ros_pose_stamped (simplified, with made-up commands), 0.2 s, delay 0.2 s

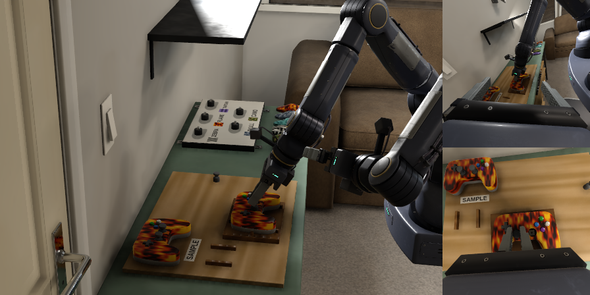R 503 97 910, 50 -1 -86, -1 -100 0, 15. L 323 346 1132, 44 -86 -26, -86 -31 -40, 110. Base. Camera 359 1631 1700, 13 -91 -39, -99 -15 1
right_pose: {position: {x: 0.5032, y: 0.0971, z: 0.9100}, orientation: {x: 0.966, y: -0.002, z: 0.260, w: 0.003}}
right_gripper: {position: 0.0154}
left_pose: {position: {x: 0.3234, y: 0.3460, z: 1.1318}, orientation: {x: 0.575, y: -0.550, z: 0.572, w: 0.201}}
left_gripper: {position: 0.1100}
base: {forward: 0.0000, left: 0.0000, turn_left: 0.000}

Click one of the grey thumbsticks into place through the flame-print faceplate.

right_pose: {position: {x: 0.5022, y: 0.0969, z: 0.8939}, orientation: {x: 0.966, y: -0.002, z: 0.260, w: 0.003}}
right_gripper: {position: 0.0004}
left_pose: {position: {x: 0.3233, y: 0.3461, z: 1.1318}, orientation: {x: 0.575, y: -0.550, z: 0.572, w: 0.200}}
